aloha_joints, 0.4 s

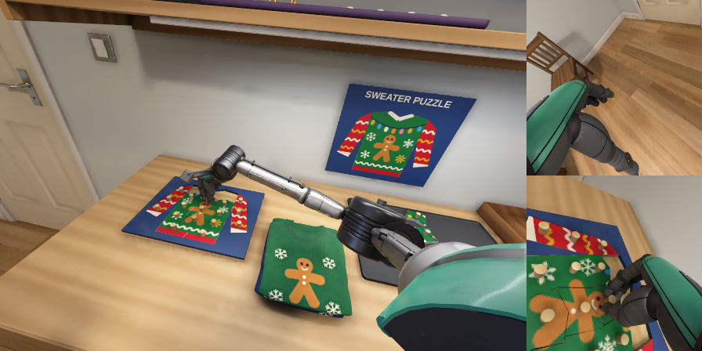R joints 60 40 -51 80 42 -60 30, 664 -234 36, 4 1 -100, 100 4 4, 5, tips 15 36 125, 24 56 126, 7 57 126, -9 40 62, -21 40 56. L joints -16 35 65 132 54 -99 8, 300 520 166, 1 -1 -100, -91 -41 0, 96, tips 15 12 123, 21 -106 124, 4 -106 125, -13 -107 122, -28 -104 102. Torso joints 226. Base. Head -34 27. Camera 141 -51 495, 66 -50 -56, -55 -83 8
[-0.281, 0.619, 1.133, 2.302, 0.935, -1.733, 0.144, 1.00, 0.015, 0.012, 0.123, 0.021, -0.106, 0.124, 0.004, -0.106, 0.125, -0.013, -0.107, 0.122, -0.028, -0.104, 0.102, 1.052, 0.695, -0.895, 1.389, 0.728, -1.046, 0.528, 0.06, 0.015, 0.036, 0.125, 0.024, 0.056, 0.126, 0.007, 0.057, 0.126, -0.009, 0.040, 0.062, -0.021, 0.040, 0.056, 0.226, 0.000, 0.000, 0.000, -0.595, 0.469]

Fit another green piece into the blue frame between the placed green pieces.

[-0.281, 0.620, 1.133, 2.302, 0.935, -1.733, 0.144, 1.00, 0.015, 0.012, 0.123, 0.021, -0.106, 0.124, 0.004, -0.106, 0.125, -0.013, -0.107, 0.122, -0.028, -0.104, 0.102, 1.051, 0.694, -0.896, 1.389, 0.728, -1.045, 0.528, 0.13, 0.015, 0.032, 0.125, 0.024, 0.059, 0.127, 0.007, 0.060, 0.126, -0.010, 0.040, 0.062, -0.021, 0.040, 0.056, 0.226, 0.000, 0.000, 0.000, -0.595, 0.470]
